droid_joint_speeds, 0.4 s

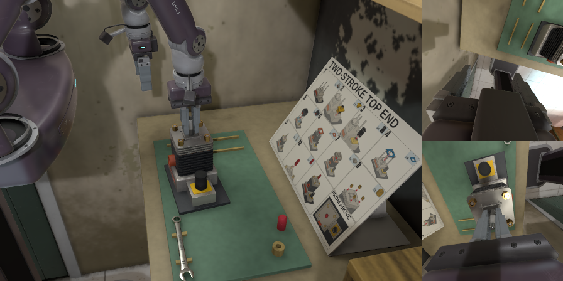R joints -36 35 32 83 0 29 -58, 399 56 177, 0 0 -100, -100 -5 0, 15. L joints 18 11 35 124 0 11 -12, 301 268 220, 0 0 -100, 9 -100 0, 94. Torso joints 858. Base. Camera 291 -697 677, 17 80 -58, 98 -21 0

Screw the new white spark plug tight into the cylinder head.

[-0.01, 0.00, 0.00, 0.00, -0.02, 0.00, 0.61, 0.90, 0.00, 0.00, 0.00, 0.00, 0.00, 0.00, 0.00, 0.00, 0.000, 0.000, 0.000, 0.000]
